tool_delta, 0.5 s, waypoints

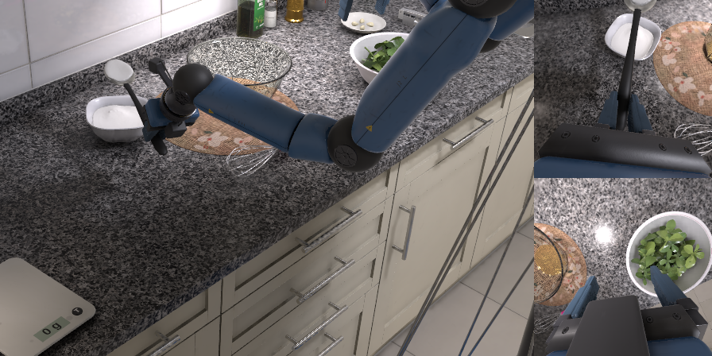R 275 846 1965, -11 97 21, 88 0 48, 94. L -170 944 1530, -37 78 50, 87 10 48, 22. Camera 1067, 3 56 83, 100 -6 0

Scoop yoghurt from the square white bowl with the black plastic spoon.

R500500500 L509542496495501508478
